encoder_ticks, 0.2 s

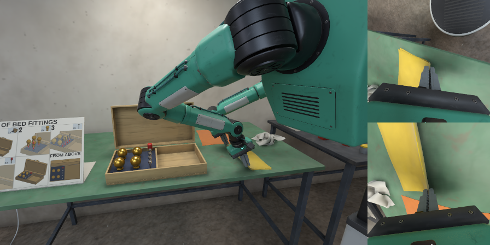R joints 71 7 -110 59 75 -85 72, 631 -110 37, -9 -42 -90, 21 88 -43, 2. L joints 64 20 -111 104 61 -45 79, 391 -55 35, -8 -40 -91, 20 89 -41, 3. Torso joints 779. Base. Camera -208 524 494, 88 -37 -30, -40 -92 -2
2861,2130,795,2715,2905,1079,2870,2,2781,2278,784,3228,2743,1533,2951,3,779,0,0,2048

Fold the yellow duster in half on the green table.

2849,2091,788,2662,2897,1068,2866,4,2772,2303,782,3222,2759,1565,2913,5,779,0,0,2048
